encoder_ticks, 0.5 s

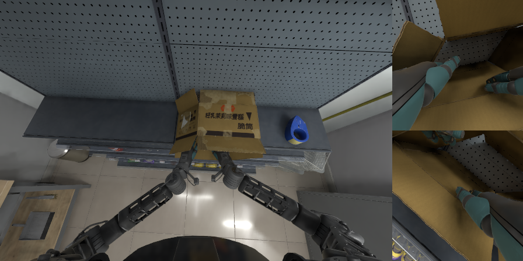R joints -2 42 -54 119 -22 -57 67, 366 -124 1128, 18 2 -98, 97 15 18, 30, tips 55 104 74, 27 143 97, 4 154 102, -17 144 98. L joints -11 26 -51 116 -44 -41 89, 376 -5 1179, 37 -43 -82, -92 -7 -38, 28, tips 56 -104 74, 26 -141 100, 4 -153 102, -18 -142 101. Torso joints 761. Base. Head 0 69. Camera 216 0 1899, 36 0 -93, 0 -100 0
2020,2531,1432,3407,1801,1405,2809,30,55,104,74,27,143,97,4,154,102,-17,144,98,1927,2346,1471,3362,1544,1577,3056,28,56,-104,74,26,-141,100,4,-153,102,-18,-142,101,761,0,0,2048,2048,2831

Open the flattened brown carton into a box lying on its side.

2024,2532,1430,3404,1820,1400,2800,15,55,104,74,27,144,96,5,145,110,-17,144,97,1866,2354,1532,3454,1515,1553,3158,29,56,-104,74,27,-144,97,4,-154,101,-18,-145,97,760,0,0,2048,2049,2830
